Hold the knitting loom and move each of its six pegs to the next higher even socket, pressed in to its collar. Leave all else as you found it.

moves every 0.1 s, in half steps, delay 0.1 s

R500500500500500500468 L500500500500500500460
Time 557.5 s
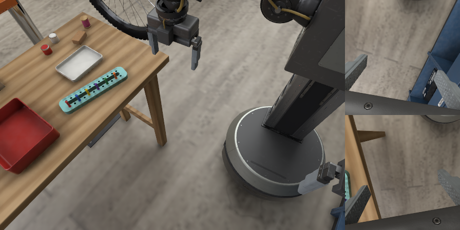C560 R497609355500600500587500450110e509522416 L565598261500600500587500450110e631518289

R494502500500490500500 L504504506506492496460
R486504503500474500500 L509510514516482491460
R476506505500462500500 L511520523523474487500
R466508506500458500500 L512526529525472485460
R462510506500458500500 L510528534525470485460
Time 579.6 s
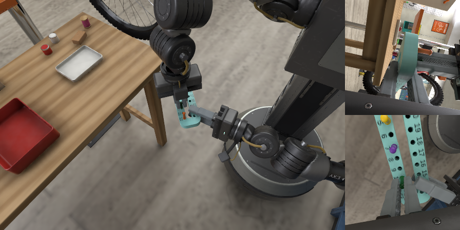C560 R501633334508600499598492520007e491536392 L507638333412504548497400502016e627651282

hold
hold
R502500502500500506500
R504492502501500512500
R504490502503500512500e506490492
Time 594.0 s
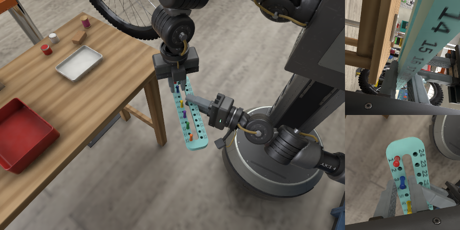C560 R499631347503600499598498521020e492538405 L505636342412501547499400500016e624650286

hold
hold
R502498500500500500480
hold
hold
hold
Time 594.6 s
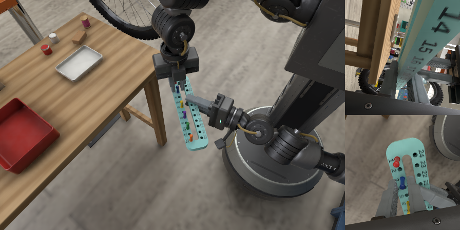C560 R499631347503600500598498521010e492538405 L505636342412501547499400500016e624650286

hold
hold
R500496500502500502500
R500486500502500504500
R500478500502500506500
R502474498502500504500
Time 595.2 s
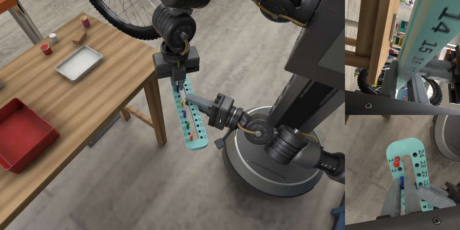C560 R499630347501600501598499521007e492537404 L505636342412500547500400500016e623650286

R502472498502500504500
R500472498
R500480496500500500500
R501492490498500496500
R503502482498500494500
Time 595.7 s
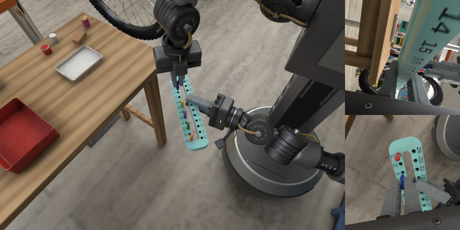C560 R499624346499600501598500521007e495533404 L505636342412501547499400500016e624650286

R505508478498500494500
R503506482498500496500
hold
R502500498
hold
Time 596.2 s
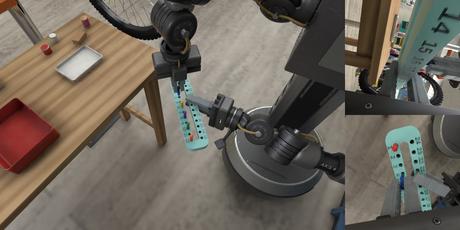C560 R499625343503600500598497521007e494534401 L505636342412501547499400500016e624650286

hold
R502508500
R502516502500500502500e492514496
R502522502500500500500
R500520500500500498500
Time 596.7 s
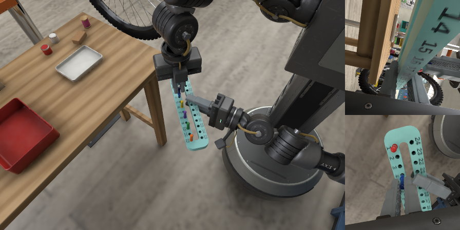C560 R500627343502600500598498521007e493535401 L505637342412501547499400500016e624650286

R500522500500500494500
R500526500500500492500
R500528500498500492500
R500526500498500492500
R502520502
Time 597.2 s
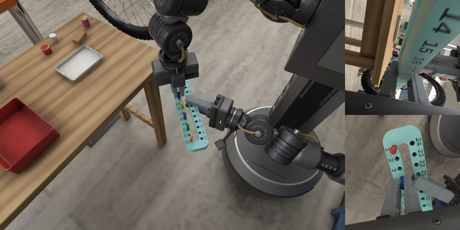C560 R499632343507600499598493521007e491539401 L505638341412504547496400501016e623650285

R502512502
hold
hold
hold
R502502502502500506500
R504492502503500512500
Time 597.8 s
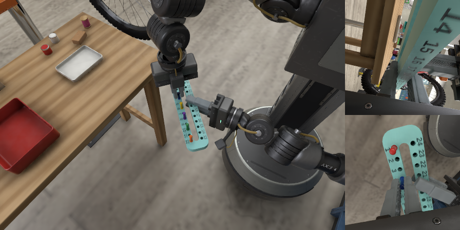C560 R499633343509600498597492521007e490540402 L505638341412504547496400501016e623650285

R504490500503500512500
R504496500502500506513
hold
hold
R502502500
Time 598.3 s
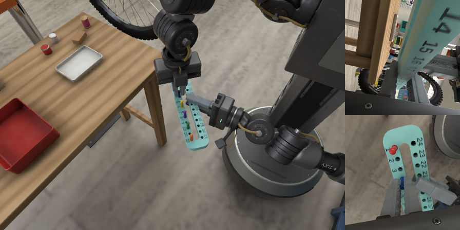C560 R500630343502600500598498521008e492537400 L505636342412501547499400500016e623650285

R502498506
R496498532
R487498561
R485500567
R489500557e505520558
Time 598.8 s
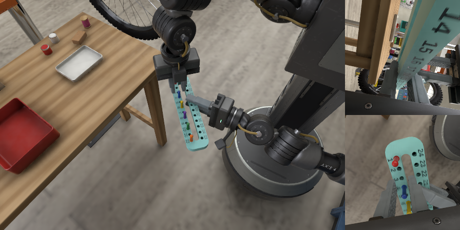C560 R499631348502600500598498521020e491539406 L505636341412501547499400500016e623650286

R496500532
hold
R500498500
hold
hold
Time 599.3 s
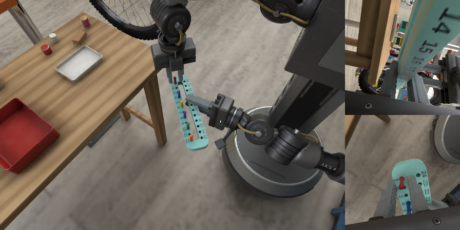C560 R497631356502600500598498521020e492542414 L505636341412501547499400500016e623650286

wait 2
R500498500
hold
R500498502
hold
R502498500
hold
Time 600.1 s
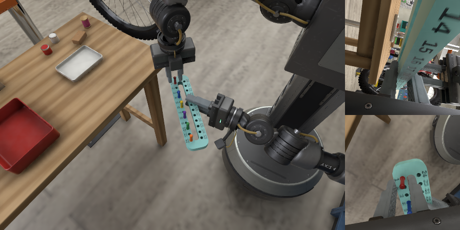C560 R497630356502600500598498521020e492542415 L505636342412501547499400500016e623650286

hold
R500502500502498498500
R500502500502498496480
hold
hold
R500500500
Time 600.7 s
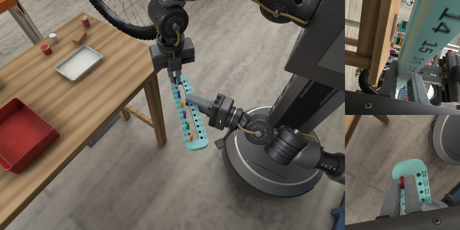C560 R497631356504600501598496521008e492542414 L505637342412501547499400500016e623650286

hold
hold
R500494500502500502500
R500484498504500506500
R502474498506500508500
R502470496506500506500
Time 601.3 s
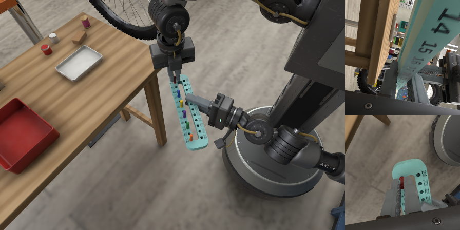C560 R497629356502600503598497521007e493540413 L505636342412500547500400499016e623650286

R502470498
R500472498
R502482496498500500500
R501494488496500496500
R503504482494500494500
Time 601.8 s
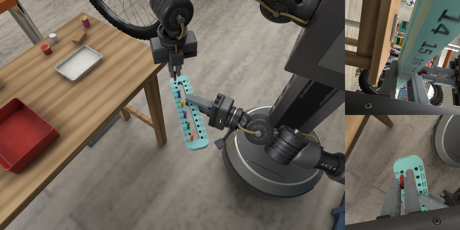C560 R497624355500600504598499521007e495535411 L505636342412501547499400500016e623650286

R503510480494500494500
R503510484496500496500
hold
hold
hold
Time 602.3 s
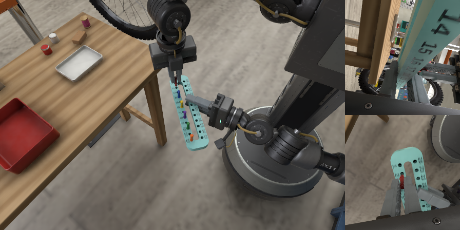C560 R497625351504600501598496521007e494537410 L505636342412501547499400500016e623650286

hold
R502508502500500502500
R502514502
R502520500
R500520500498500498500
R500526500496500492500
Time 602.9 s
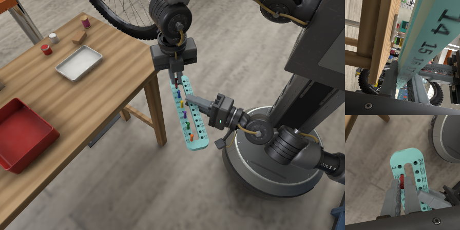C560 R498628351503600501598497521007e493538410 L505636342412501547499400500016e623650286

R500528502495500490500
R502530502495500490500
R502526502496500492500
R502520500
hold
